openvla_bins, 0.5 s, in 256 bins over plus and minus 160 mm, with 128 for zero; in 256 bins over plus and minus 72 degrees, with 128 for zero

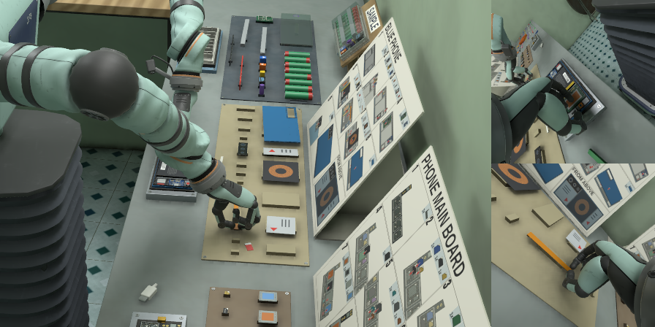R -16 119 1446, -5 85 52, 100 7 -2, 0, tips 15 30 90, 16 46 91, 5 37 53. L -140 -36 1658, -6 78 62, 4 -62 78, 14, tips 14 -21 91, 14 -57 93, 5 -36 62. Base. Camera 853, 5 -86 -52

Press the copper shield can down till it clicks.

128 128 128 128 128 128 2 128 128 128 128 128 128 128 128 128 128 123 124 128 128 128 51 128 128 128 129 128 127 128 128 128 128 128 128
